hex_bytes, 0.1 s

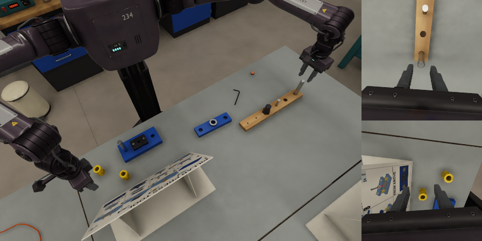R -379 688 195, 0 100 0, -68 0 73, 52. L 497 713 644, 0 100 0, -51 1 86, 35. Base. Camera 856, -7 85 53, 100 9 0

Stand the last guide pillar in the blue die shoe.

8007FB8028008008008758097FC806800800800AD6800800800
